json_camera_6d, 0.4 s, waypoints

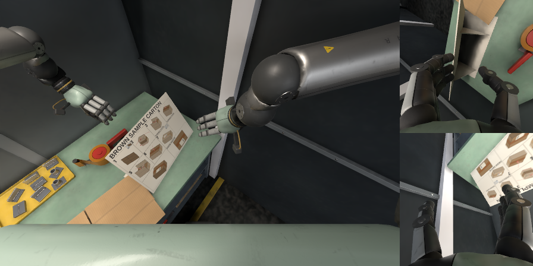R 72 -30 550, -17 9 98, -97 17 -19, 126, tips 0 -75 145, 23 74 147, 0 74 147, -23 74 147. L -382 -60 637, 47 63 62, -82 6 57, 47, tips 0 33 145, 23 -32 147, 0 -32 147, -23 -32 147. Base. Head 0 55. Camera 820, 0 -57 -82
{"right": {"position": [0.072, -0.030, 0.550], "rotation": [0.182, 0.982, -0.055, -0.968, 0.169, -0.188], "gripper": 0.126, "thumb": [0.000, -0.075, 0.145], "index": [0.023, 0.074, 0.147], "middle": [0.000, 0.074, 0.147], "ring": [-0.023, 0.074, 0.147]}, "left": {"position": [-0.382, -0.060, 0.637], "rotation": [-0.318, 0.777, -0.544, -0.822, 0.061, 0.567], "gripper": 0.047, "thumb": [0.000, 0.033, 0.145], "index": [0.023, -0.032, 0.147], "middle": [0.000, -0.032, 0.147], "ring": [-0.023, -0.032, 0.147]}, "base": [0.000, 0.000, 0.000], "head": [0.000, 0.961]}

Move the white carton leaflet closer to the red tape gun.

{"right": {"position": [0.073, -0.029, 0.549], "rotation": [0.182, 0.982, -0.054, -0.968, 0.169, -0.186], "gripper": 0.126, "thumb": [0.000, -0.075, 0.145], "index": [0.023, 0.074, 0.147], "middle": [0.000, 0.074, 0.147], "ring": [-0.023, 0.074, 0.147]}, "left": {"position": [-0.382, -0.059, 0.635], "rotation": [-0.317, 0.779, -0.542, -0.821, 0.060, 0.567], "gripper": 0.047, "thumb": [0.000, 0.033, 0.145], "index": [0.023, -0.032, 0.147], "middle": [0.000, -0.032, 0.147], "ring": [-0.023, -0.032, 0.147]}, "base": [0.026, -0.025, -0.106], "head": [0.001, 0.961]}
